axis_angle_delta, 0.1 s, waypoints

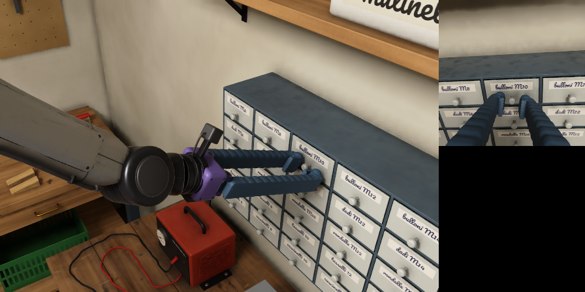R 849 -35 1522, 91 8 -42, 0 -98 -18, 31. Camera 306 -532 2069, 47 68 -56, 83 -56 0

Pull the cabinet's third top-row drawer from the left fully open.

position: 0.3 0.0 -0.1; rotation: 0.12 -0.85 0.51 0.7
